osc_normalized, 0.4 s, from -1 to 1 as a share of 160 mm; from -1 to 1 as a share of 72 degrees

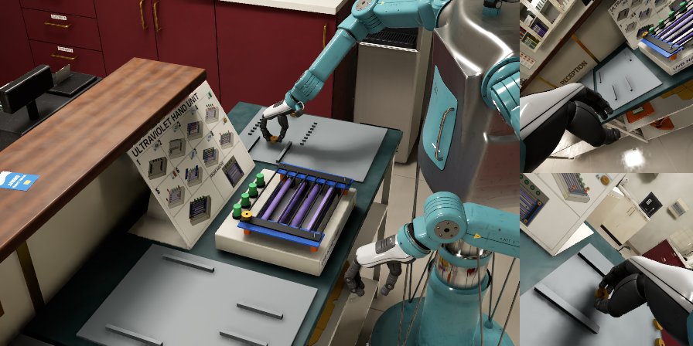R 508 -404 39, 0 0 -100, 91 -40 0, 19, tips 15 31 124, 23 66 125, 6 64 125. L 351 443 203, 0 0 -100, -99 17 0, 29, tips 15 -25 124, 23 -69 125, 7 -69 125. Base. Camera 568 1322 1070, 0 -83 -56, -100 2 -2

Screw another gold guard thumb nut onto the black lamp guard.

[-0.010, 0.102, 0.559, 0.005, 0.006, 0.034, 0.91, -0.004, 0.013, -0.005, 0.004, -0.006, -0.005, 0.000, 0.000, 0.000, 0.000, 0.000, 0.000, 0.000, 0.000, 0.000, 0.38, 0.000, 0.000, 0.000, 0.000, 0.000, 0.000, 0.000, 0.000, 0.000, 0.000, 0.000, 0.000]
